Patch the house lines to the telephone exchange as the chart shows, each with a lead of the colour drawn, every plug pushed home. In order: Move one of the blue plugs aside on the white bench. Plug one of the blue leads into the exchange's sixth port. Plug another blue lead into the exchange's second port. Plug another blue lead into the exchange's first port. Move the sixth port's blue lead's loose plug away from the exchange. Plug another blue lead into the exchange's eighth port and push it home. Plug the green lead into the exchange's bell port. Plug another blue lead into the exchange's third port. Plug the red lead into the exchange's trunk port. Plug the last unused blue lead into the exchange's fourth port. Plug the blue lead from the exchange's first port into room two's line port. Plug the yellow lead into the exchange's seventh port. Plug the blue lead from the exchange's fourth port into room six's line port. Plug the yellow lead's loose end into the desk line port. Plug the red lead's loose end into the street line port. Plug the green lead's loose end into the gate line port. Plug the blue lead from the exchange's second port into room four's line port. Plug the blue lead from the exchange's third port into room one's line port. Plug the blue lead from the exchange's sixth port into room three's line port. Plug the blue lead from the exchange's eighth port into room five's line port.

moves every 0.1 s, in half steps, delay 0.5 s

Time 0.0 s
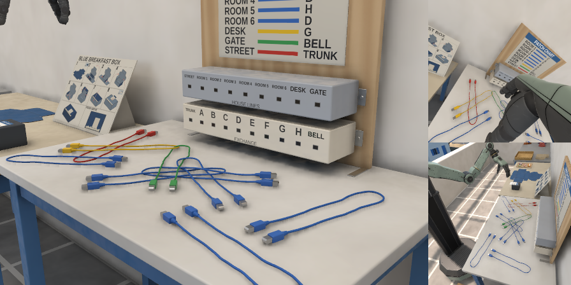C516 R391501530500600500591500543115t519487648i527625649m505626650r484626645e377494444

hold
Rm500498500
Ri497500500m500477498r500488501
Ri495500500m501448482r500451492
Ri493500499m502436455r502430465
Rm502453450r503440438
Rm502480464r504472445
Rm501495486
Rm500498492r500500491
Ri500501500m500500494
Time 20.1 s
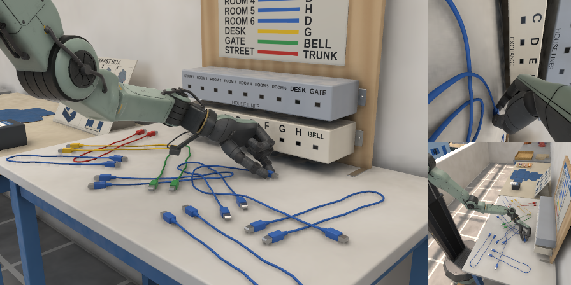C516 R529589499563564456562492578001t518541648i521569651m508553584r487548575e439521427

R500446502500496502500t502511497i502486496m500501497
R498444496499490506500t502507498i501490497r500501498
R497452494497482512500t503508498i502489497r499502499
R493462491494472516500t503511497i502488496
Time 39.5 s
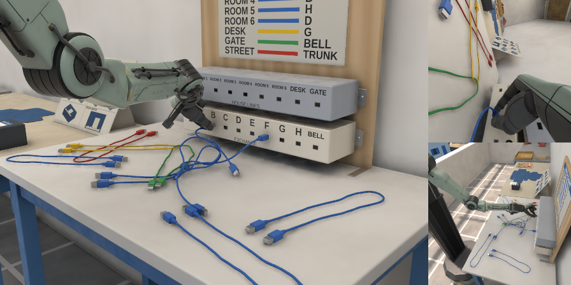C516 R492574553552570550445483582004t518537649i523565651m508554576r486551568e441520428

R502498500t502521495i503480493
R496498496t502521494r500501500
R491500491t503521494
R487500487t503517495i503483494
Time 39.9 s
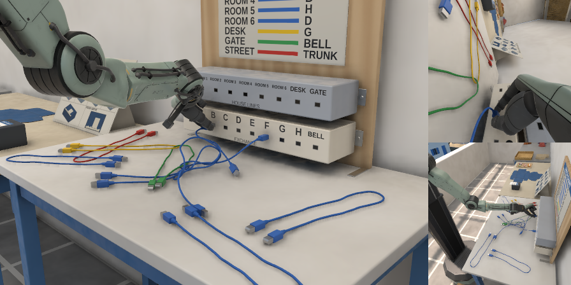C516 R492574553552570550445483582004t517536649i522564651m508554576r486551568e441519428

R487498489t503512497i502488496m500500499
R493498493m501500500
Rr500499500
Rm500500501
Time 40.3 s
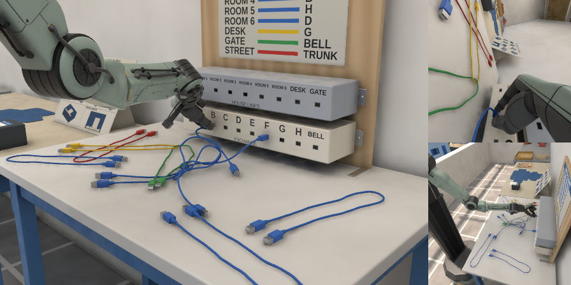C516 R491574553552570550445482582003t516537649i522564651m508554576r486552567e441520427

hold
R500500500
R500502500
R502504502500500502500
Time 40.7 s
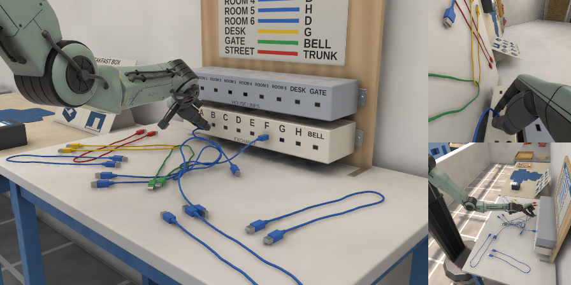C516 R489574551552570550445483582004t516536649i522565651m509554576r486552568e439522425

R506502505
R507500507
R509500509
R509498509
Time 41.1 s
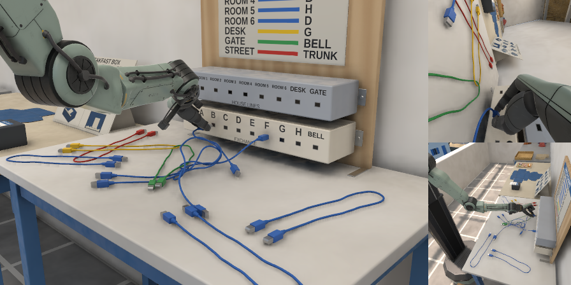C516 R489574551552570550445483582004t516536649i522565651m508554576r486551568e439522425

R509498509
R507500507
Rt502513497i502487496
Rt502515496i502485495
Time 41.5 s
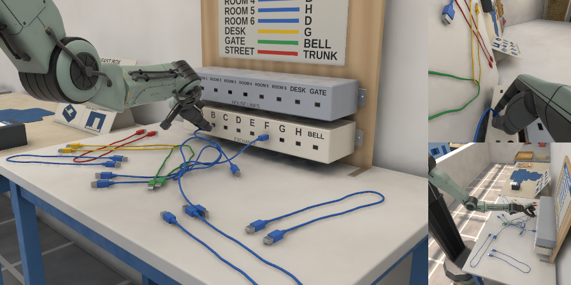C516 R491574552551570550445482582004t516536649i522565651m508554576r486551568e440521427

Rt502517496i503484494
Rt502518495i503483494m500500499
Rt503524493i504478491m501500500
R510500505500498500500t505536487i506466484m500500501r501500501
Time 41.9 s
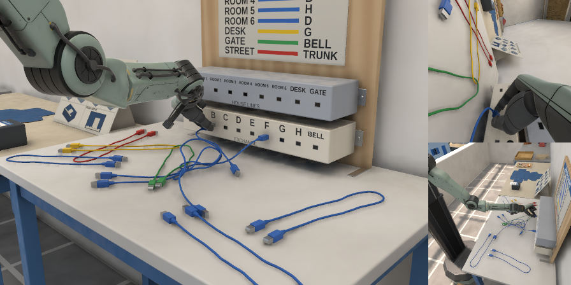C516 R492574553551570550445482582004t517536649i522565651m508554576r486551568e441519428

R513500507t506544481i508458476m500500501
R517498508500498500500
R517500510t508545480m500500499r500500499
R521500512500498498500
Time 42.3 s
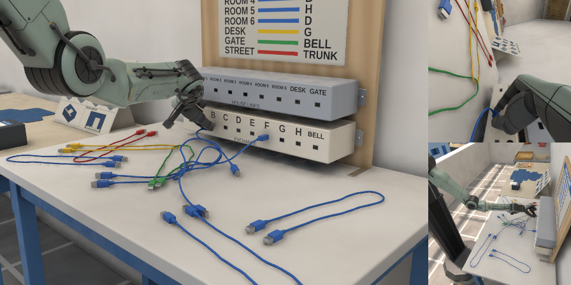C516 R492574553551570550445482582004t517536649i522564651m508554576r486551568e441519428

R523500512
R525502513500498498500
R525502511502496498500
R519502510502500498500
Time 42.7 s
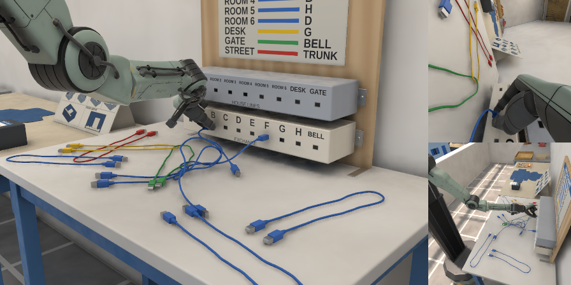C516 R493574554550571550444482581003t516536649i523562650m508554577r487551568e443517430

R515500508500506498500
R513500507
hold
hold
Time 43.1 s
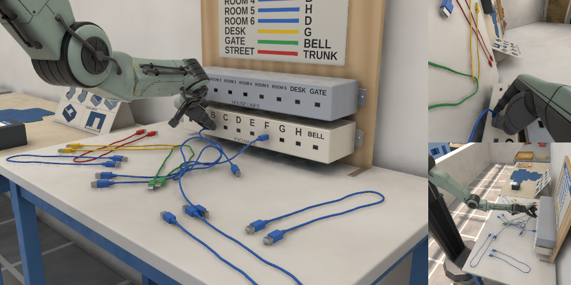C516 R493574554549571551442483580003t517536649i523562650m508554576r487551567e444516431

R504500500500502498500
R494500495500504498500
R492502495
R496500496500502500500
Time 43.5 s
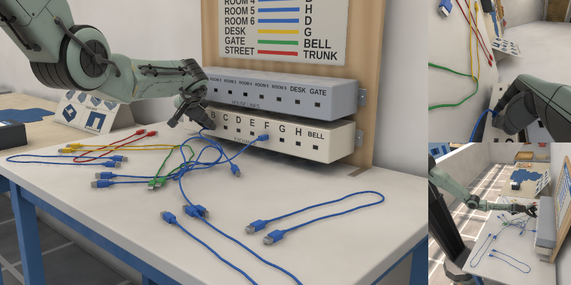C516 R493574554550571550444483581003t516536649i523562650m508554576r487551567e444517430

R502500500
R506502505
R511502507
R515502512
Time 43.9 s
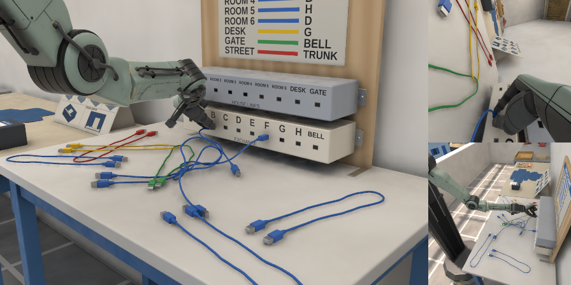C516 R493574554551570550445482582002t515537649i523562650m508554576r487551567e442519429

R519502514
R522500516
R524502517500498498500
R525502515
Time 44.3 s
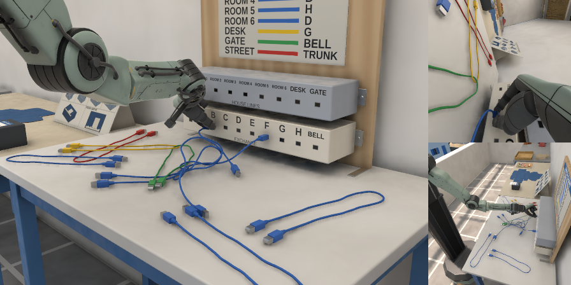C516 R493574554551571549445482582002t515537649i523562650m508554576r487551567e442518429

R516502506
R510502503502504498500
hold
hold
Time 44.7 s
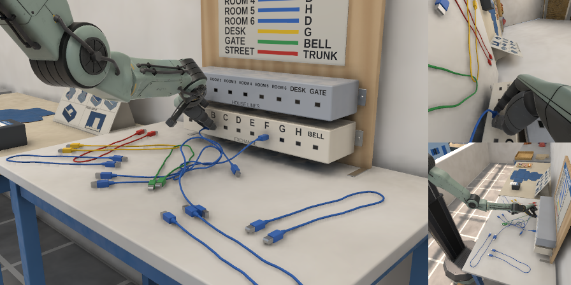C516 R494574555551571549445482582003t516536649i523562650m508554576r487551567e443516431

R512500503
hold
hold
R508500503t507535487i505469484
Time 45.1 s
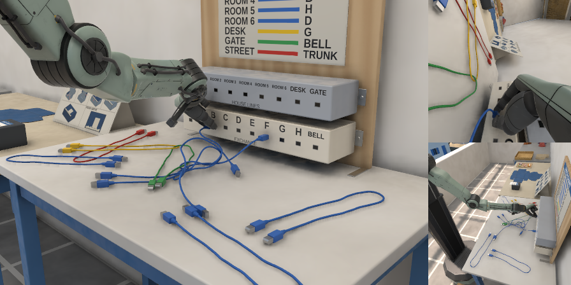C516 R494574555551571549446482582002t515536649i523562650m508554576r487551567e443517431

R504500502t502512497i501489496
R502500500500500500500t500499500i500501500
R502500500
R502500500t501499500
R498498500i500500499
R493484493t501497499i500502499
